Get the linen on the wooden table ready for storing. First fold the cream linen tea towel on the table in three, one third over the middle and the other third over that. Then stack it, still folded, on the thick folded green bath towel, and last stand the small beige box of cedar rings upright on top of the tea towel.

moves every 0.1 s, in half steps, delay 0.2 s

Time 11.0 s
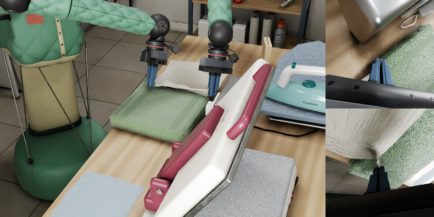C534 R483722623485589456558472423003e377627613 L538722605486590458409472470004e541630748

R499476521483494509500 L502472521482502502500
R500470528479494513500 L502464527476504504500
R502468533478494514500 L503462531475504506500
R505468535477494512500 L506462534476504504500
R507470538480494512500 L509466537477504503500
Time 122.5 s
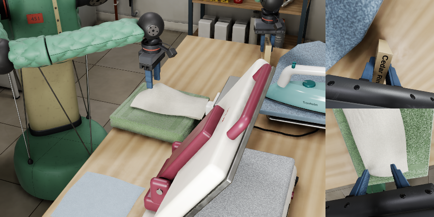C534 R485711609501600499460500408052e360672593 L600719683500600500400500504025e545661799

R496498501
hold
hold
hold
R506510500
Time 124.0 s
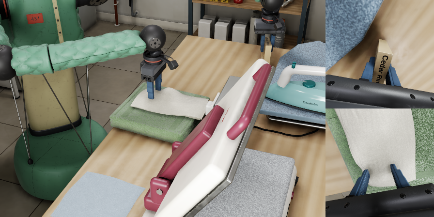C534 R488722609500600500460500408052e362677593 L600719683500600500400500504025e545661799

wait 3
R496498501
R492498503
R483500506
R477498509
R473498510
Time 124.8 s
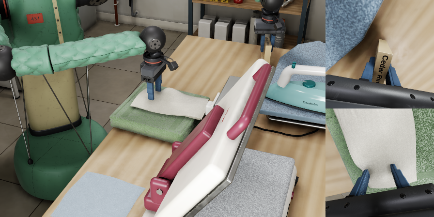C534 R487723609500600500460500408052e361678593 L600719683500600500400500504025e545661799

R469498512
R469498512
R475498509500500500500
R482498507
R489498506
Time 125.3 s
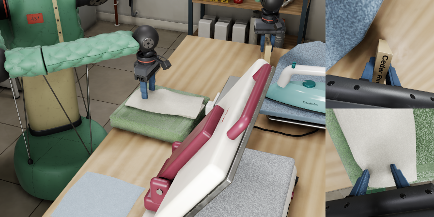C534 R481723611500600500461500408052e356678591 L600719683500600500400500504025e545661799

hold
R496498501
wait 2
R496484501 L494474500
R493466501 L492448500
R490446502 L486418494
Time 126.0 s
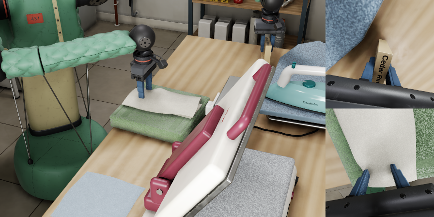C534 R479723612500600500461500408052e354678590 L600719683500600500400500504025e545661798

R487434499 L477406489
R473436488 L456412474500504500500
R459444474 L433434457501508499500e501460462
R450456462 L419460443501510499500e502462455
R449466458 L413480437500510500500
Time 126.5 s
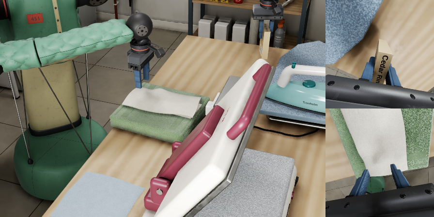C534 R476710611500600500461500408052e352672589 L595701680500600499400500505025e545655797

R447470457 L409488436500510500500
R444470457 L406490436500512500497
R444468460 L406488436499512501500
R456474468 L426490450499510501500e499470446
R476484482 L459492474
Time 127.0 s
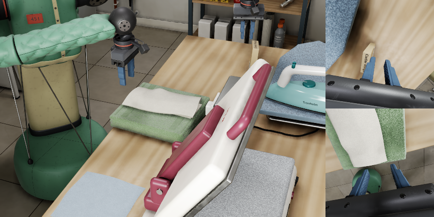C534 R463702600500600500461500408052e339668585 L573695664501600500401501514023e545645788

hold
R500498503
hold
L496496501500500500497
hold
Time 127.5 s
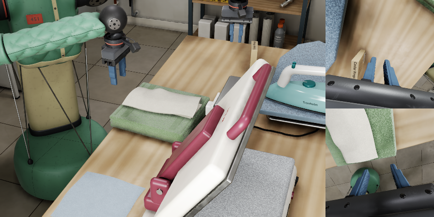C534 R458699596500600500461500408052e334667584 L564695657500600500402500518020e544642783

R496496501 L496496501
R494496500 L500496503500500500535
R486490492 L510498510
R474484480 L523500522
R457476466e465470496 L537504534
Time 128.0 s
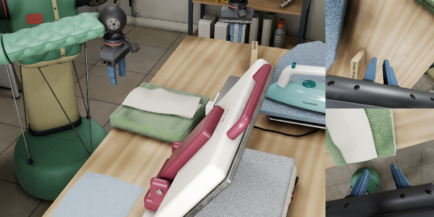C534 R457699595500600500461500408052e333667584 L564695657500600500402500519018e544642783

R446470458e453456496 L547506543500498500500
R439464454e453468496 L554508548
R439466454 L556508549
R446470458 L550508543
R453474462 L543506536
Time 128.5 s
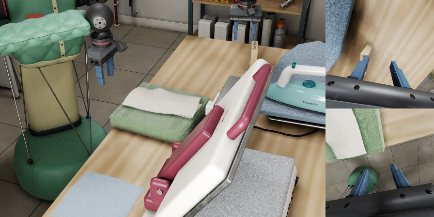C534 R447693587500600500461500408052e322659583 L574696665500600500402500518052e545648789

R462480471 L533504529
R471484478 L523500522501498499500
R483490489 L511498514
hold
hold
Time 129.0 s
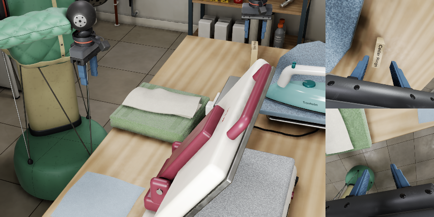C534 R436688578500600500461500408052e312658582 L585699674500600500402500517052e545653794

hold
L497514500
L497532500499498499500
L499554501
L497562503
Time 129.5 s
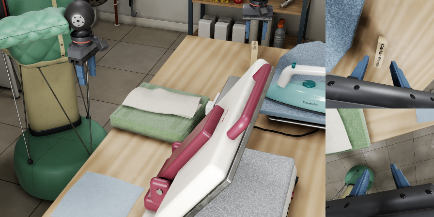C534 R436687577500600500461500408052e311658582 L585701674500600500401500517052e545653795

L496560501499500501500e506514486
L496548501
L499536501
L499524501
L496510501
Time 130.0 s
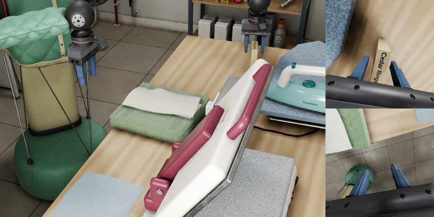C534 R436687577500600500461500408052e311658582 L585716674500600500401500516052e545658795

hold
hold
L499496501
hold
hold
hold
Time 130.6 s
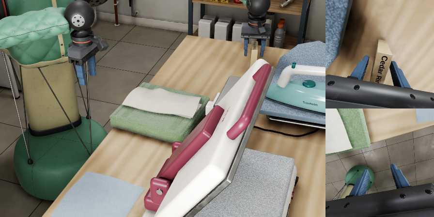C534 R436687577500600500461500408052e311658582 L585719674500600499401500516052e546658796

L499496501
hold
hold
hold
L497496503500500500497
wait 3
L497494500500500500497
hold
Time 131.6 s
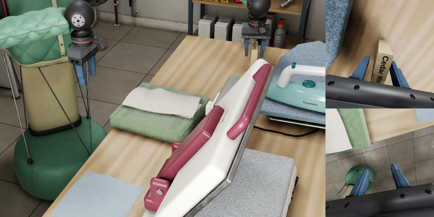C534 R436687577500600500461500408052e311658582 L586719674500600499401500516049e546658795

L499496501501500499497
L497496503
L497496503500500500497
hold
L499496501500500500497
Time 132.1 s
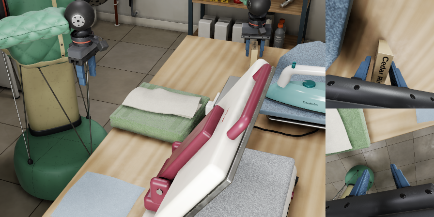C534 R436687577500600500461500408052e311658582 L586719674500600500401500516040e546658795

hold
L496496501499500499497
hold
L497496503500500500497
hold
